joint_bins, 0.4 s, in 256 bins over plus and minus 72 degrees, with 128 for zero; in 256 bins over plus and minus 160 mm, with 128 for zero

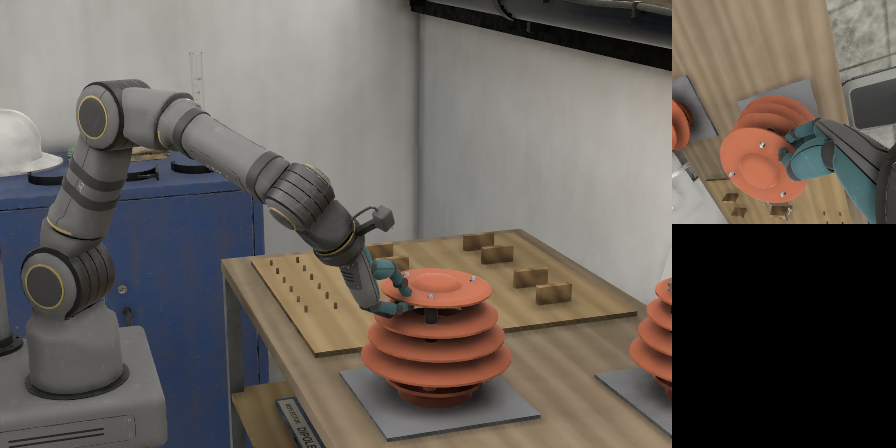R joints 39 18 -14 91 49 69 85, 475 -268 176, 89 41 -20, -18 -9 -98, 0, tips 17 51 94, 21 60 106, 5 60 107. Torso joints 472. Base. Camera 40 -1457 628, 26 92 -28, 96 -28 -1

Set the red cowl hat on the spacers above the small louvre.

129 127 128 133 131 124 124 0 128 128 128 128 128 128 128 128 128 128 128 128 128
